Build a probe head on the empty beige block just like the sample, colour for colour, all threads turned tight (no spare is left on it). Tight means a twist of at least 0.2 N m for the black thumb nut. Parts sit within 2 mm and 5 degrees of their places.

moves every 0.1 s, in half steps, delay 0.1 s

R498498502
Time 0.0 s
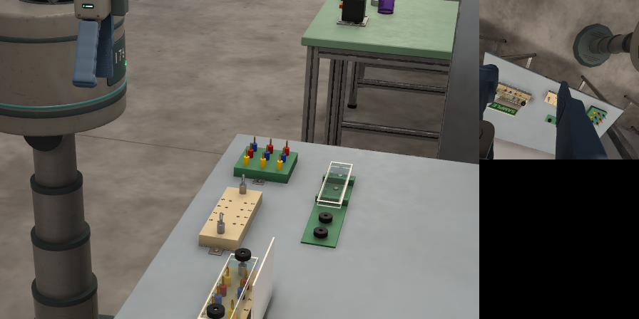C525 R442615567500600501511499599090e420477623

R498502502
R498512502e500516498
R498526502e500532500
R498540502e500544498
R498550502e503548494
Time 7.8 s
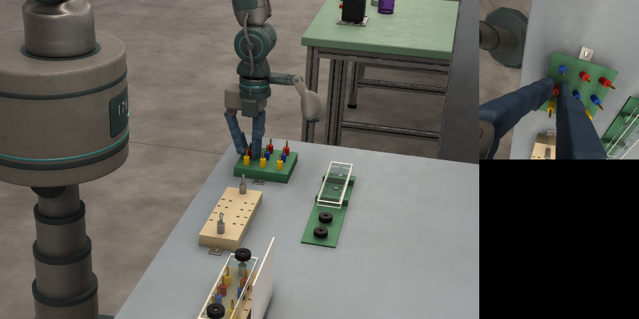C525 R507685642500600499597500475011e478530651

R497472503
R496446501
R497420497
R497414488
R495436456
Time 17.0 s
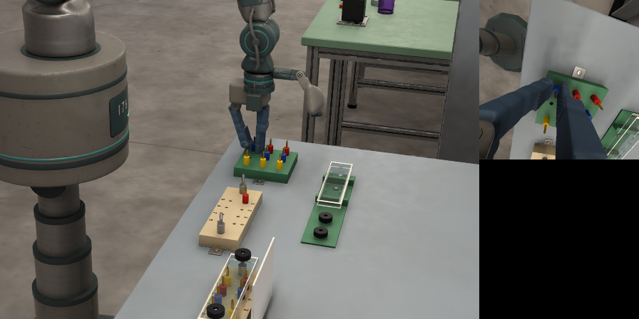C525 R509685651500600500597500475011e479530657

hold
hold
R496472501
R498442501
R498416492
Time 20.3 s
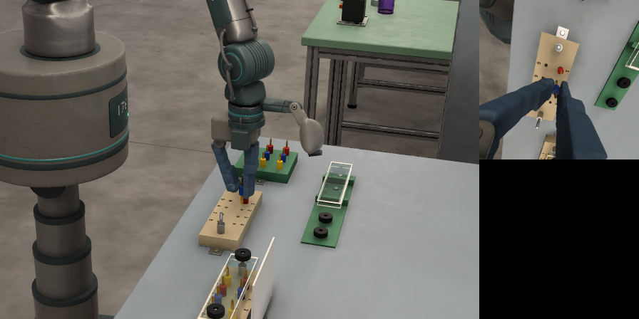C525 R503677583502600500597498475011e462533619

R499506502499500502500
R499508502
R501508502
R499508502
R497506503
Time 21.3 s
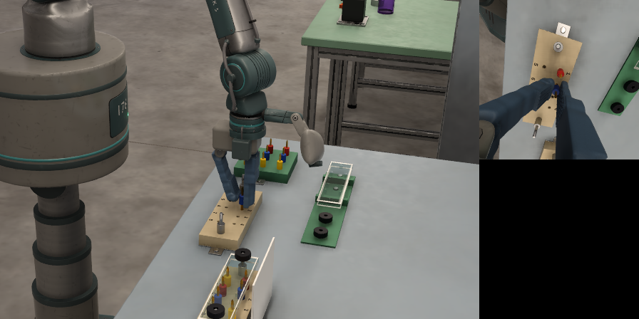C525 R503682583500600499597499475011e464536617

R499506502
R499508502
R499506502
hold
hold
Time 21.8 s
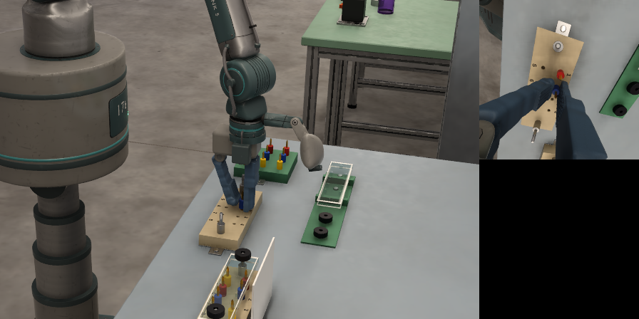C525 R503684583501600499597499475011e465538617

hold
R499496502
hold
hold
hold
R499496502500500500505
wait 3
R498490501
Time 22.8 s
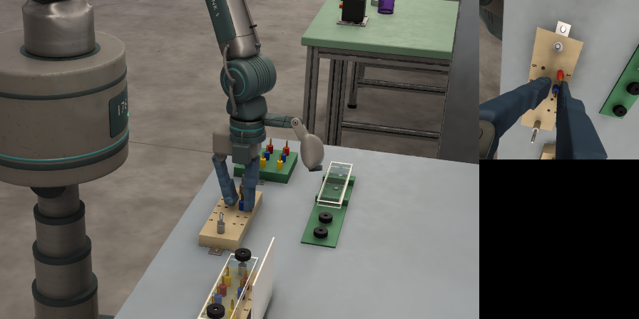C525 R503684583500600499597499475016e465538617

R498468501
R498448509
R501436527
R501444549
R504466576
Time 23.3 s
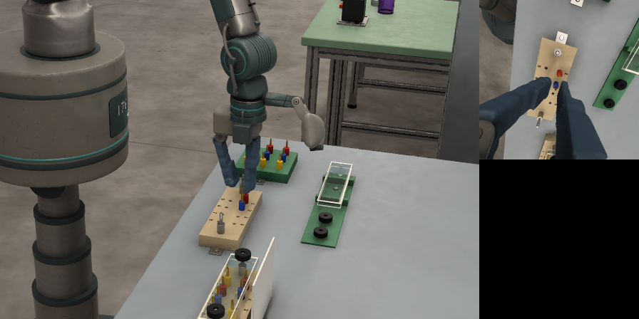C525 R504673586501600499597499475016e462531621

R502490595
R505498602
R502498601
R502498601502500501500
R502498601
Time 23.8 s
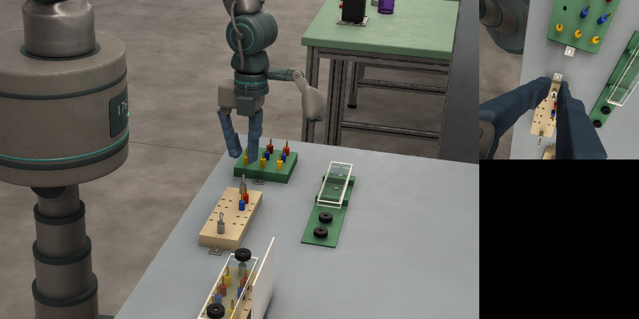C525 R505671611500600499597500475016e464523634

R504498600
R501504591502500499500
R500516564
R499522535
R500514515
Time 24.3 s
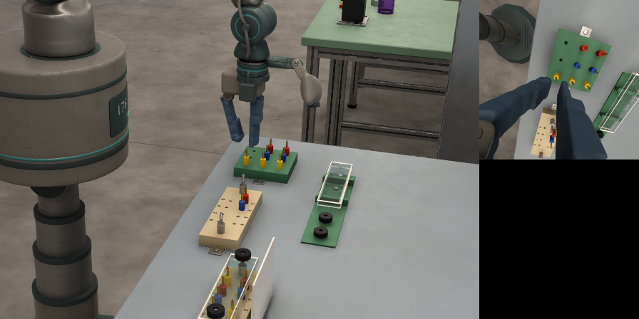C525 R505673632500600499597500475016e468522647

hold
hold
hold
hold
R499516502
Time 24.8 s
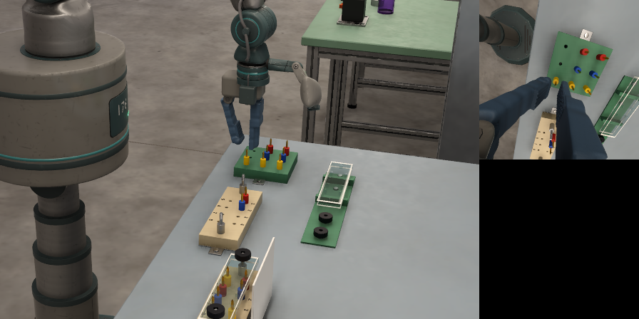C525 R506674633500600500597500475016e470523647

R499536502
R497542503
R495536503
R495524503
R494514502
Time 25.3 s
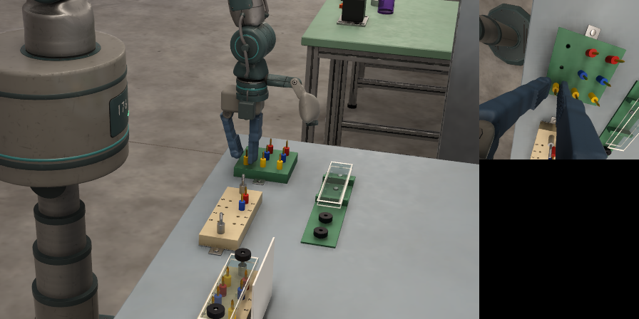C525 R505683634500600500597500475016e475529645

hold
hold
R497498503
R497498503500500500493
hold
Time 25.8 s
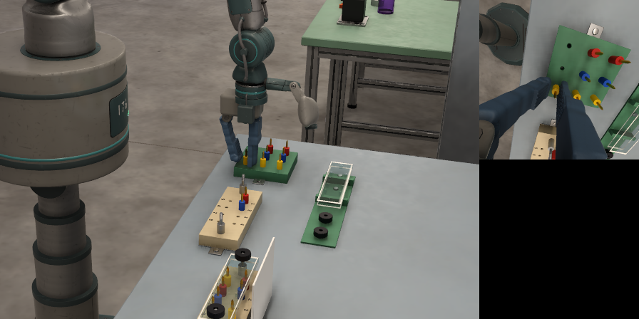C525 R505685634500600500597500475016e476530645

hold
hold
hold
hold
R496498501500500500497
hold
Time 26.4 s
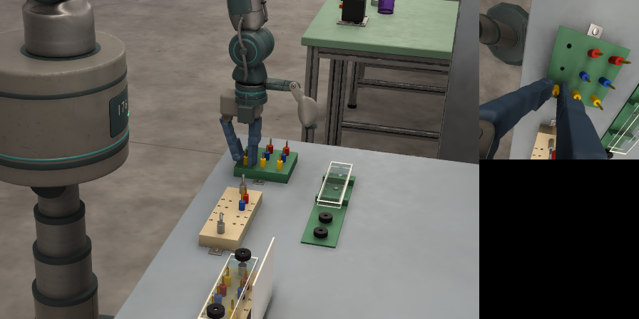C525 R505685634500600500597500475011e476530645

hold
R499472502
R498444501
R497418497
R496414485
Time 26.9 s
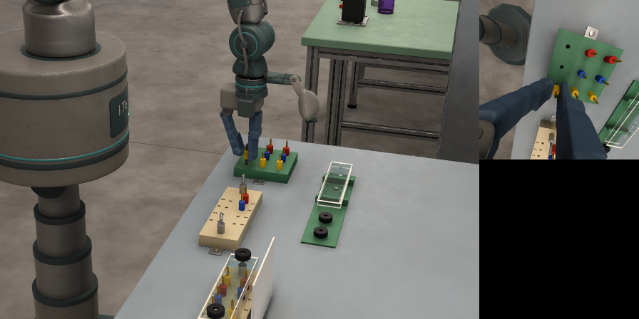C525 R505679634500600500597500475010e472526646

R495438452
R493470419
R492490401
R489498397
R488498398
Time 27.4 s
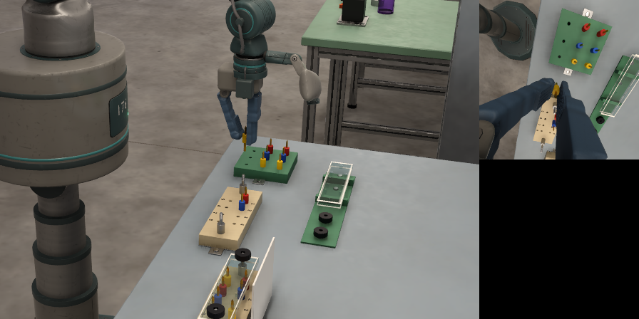C525 R504667619500600500597500475010e463519640

R488498400498500499500
R489498402
R490498401498500499500
R490498401
R490500401
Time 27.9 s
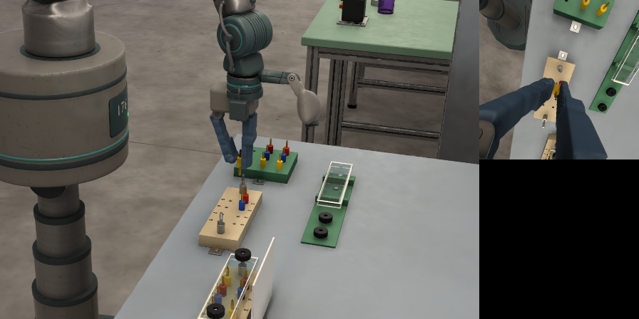C525 R502667591501600501597499475010e459524626

R489512410
R490528422
R494540454
R498542484
R499526502498500499500
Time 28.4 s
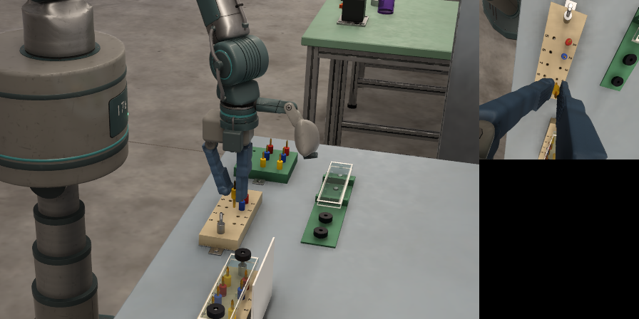C525 R500673569501600501597499475010e458534613

hold
hold
hold
hold
R501502502
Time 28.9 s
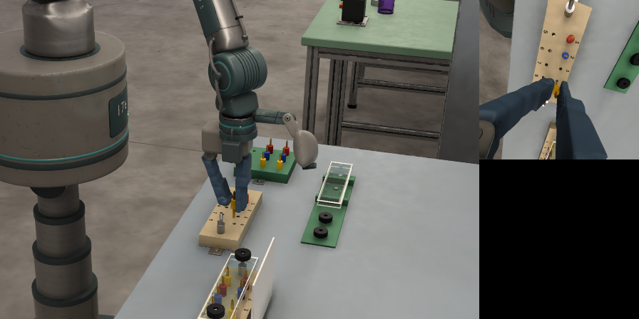C525 R500676569502600500597498475010e459536612

R501506502499500502500
R501508504
R499506504501500502500
R499506502
R499508502
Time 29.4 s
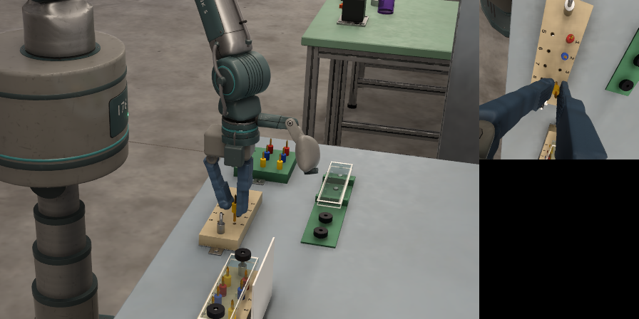C525 R500679570500600500597500475010e460538611

R499508502
R499506502
R499506502
R499508502
R499508502
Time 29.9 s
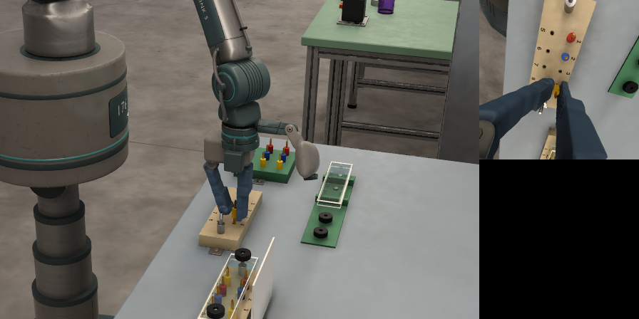C525 R500681570500600500597500475011e461540611

R499508502
R498506501
R499506502
R499504502
R499500502
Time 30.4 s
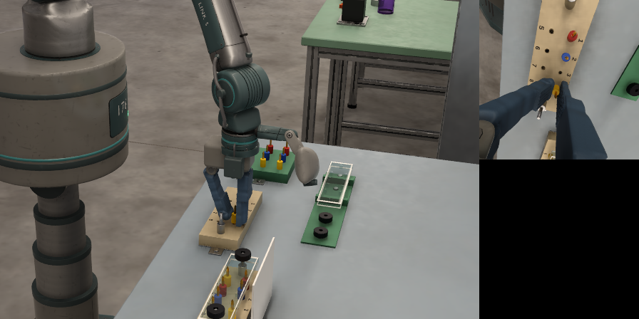C525 R500684570500600500597500475011e461542610

hold
hold
R499498502500500500505
hold
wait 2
R499484502
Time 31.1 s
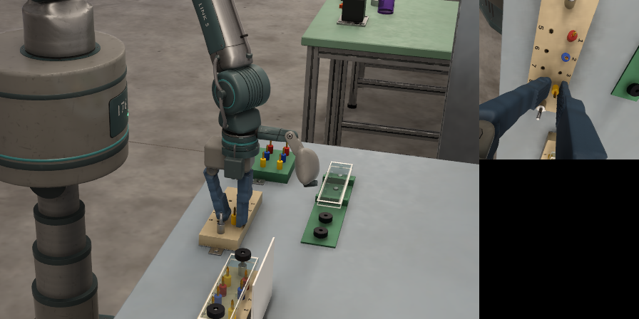C525 R500684570500600500597500475016e462542610

R499460502
R501440512
R506434530
R513448557
R517472582
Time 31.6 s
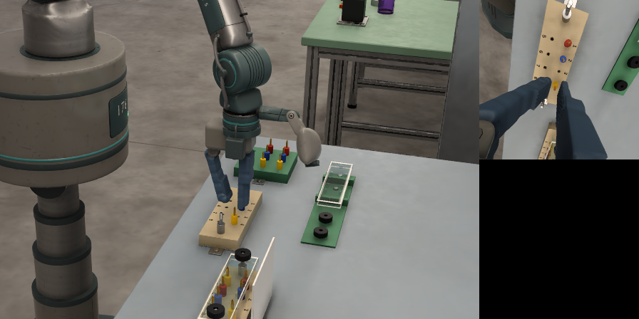C525 R501674572500600500597500475016e459534614

R522492598
R523498602
R523498602
R521496602
R521498602
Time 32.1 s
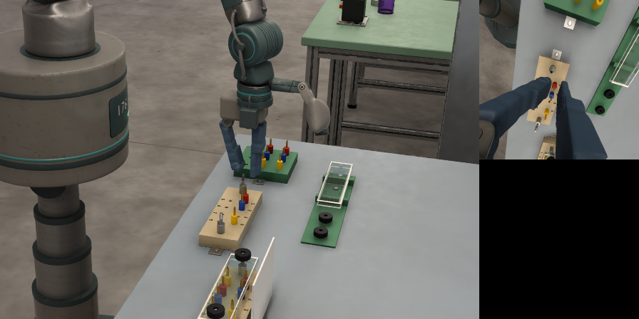C525 R507671596500600499597500475016e464527628

R521498602
R522498600
R522498600502500499500
R518506586
R512518561
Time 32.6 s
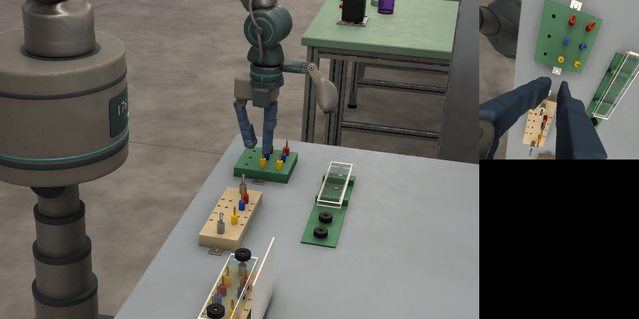C525 R513671623500600499597500475016e469524643

R504520532
R501512512
hold
hold
hold
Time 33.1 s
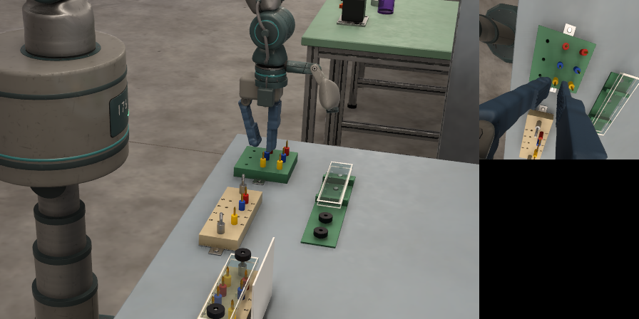C525 R515675631500600500597500475016e473526647

R498496501
hold
R498496499
hold
R498496501
hold
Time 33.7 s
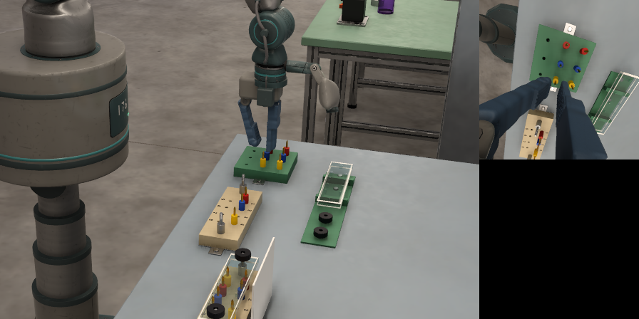C525 R515674631500600500597500475016e472526647

hold
R499516502
R499536504
R497542503
R493536504
R490526503
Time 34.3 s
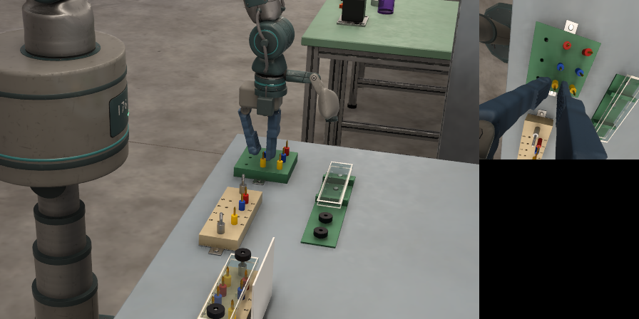C525 R515680631500600500597500475016e476530646

R495514503
hold
hold
hold
R496498501500500500494
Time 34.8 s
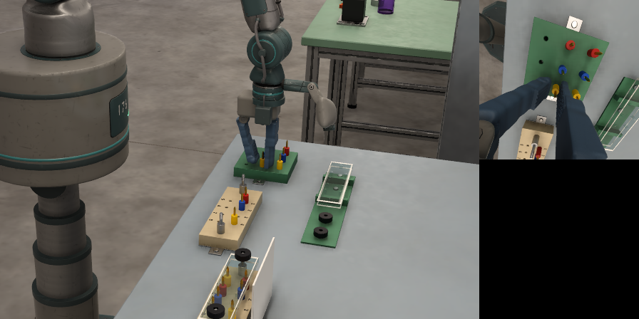C525 R514684631500600500597500475016e478533645

hold
hold
hold
R497498503500500500497
hold
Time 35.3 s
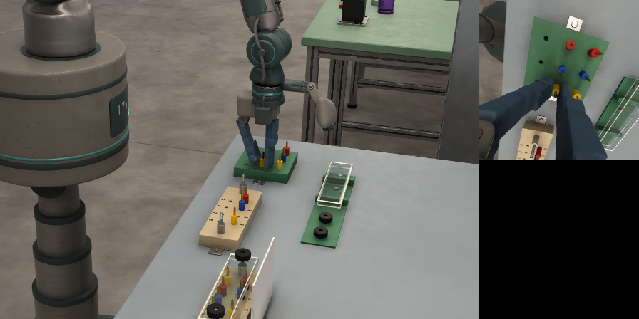C525 R514684631500600500597499475011e478533645

hold
R498474501
R498446501
R497418497
R492412486
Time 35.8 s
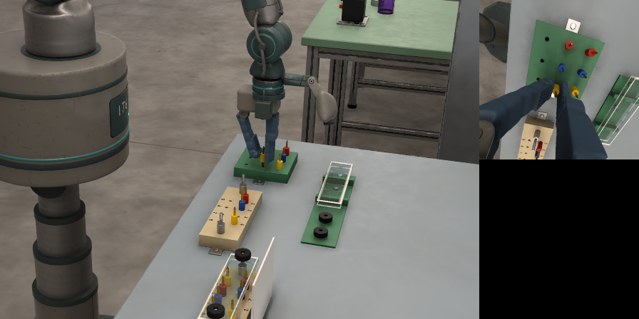C525 R514679631501600500597499475011e475529646

R479436454
R467472424
R461492407
R460498405499500498500
R459498407
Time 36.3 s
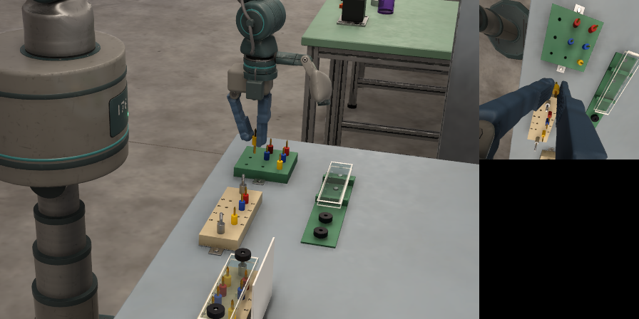C525 R508667617501600500597499475011e464520640

R459500409
R463512415
R468528428
R480542458
R492544486
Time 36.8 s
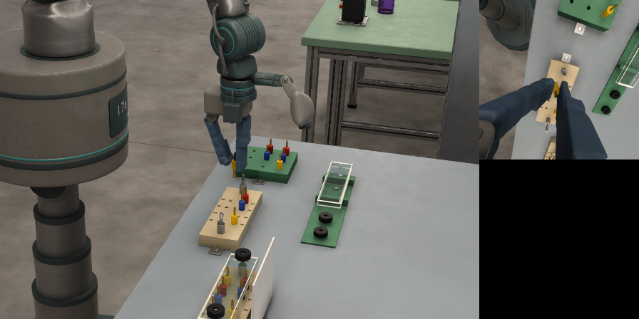C525 R499670594502600501597498475011e459524625

R498526501
hold
R499496502
R499498502
hold
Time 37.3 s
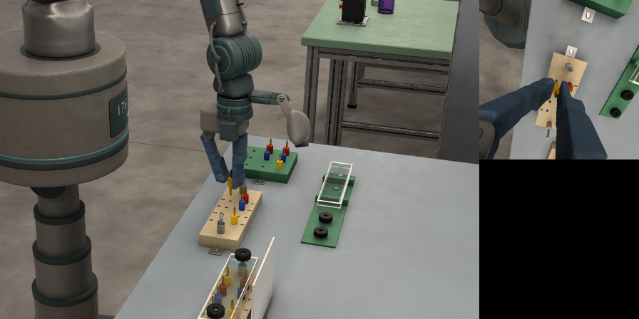C525 R498676592502600500597498475011e461529622

hold
hold
R499498504
hold
hold
hold
